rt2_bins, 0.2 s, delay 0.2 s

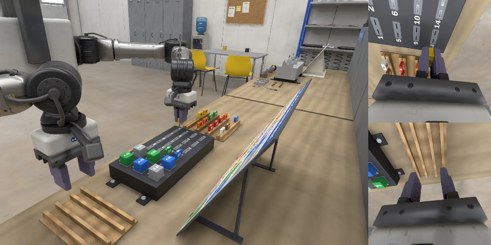R 564 -197 134, 0 0 -100, 0 -100 0, 40. L 515 244 90, 0 0 -100, -100 -1 0, 8. Base. Camera 928 -386 409, -49 77 -41, 84 55 3

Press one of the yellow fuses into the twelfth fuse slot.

0 128 128 128 128 128 128 147 135 92 128 128 128 128 255 128 128 128
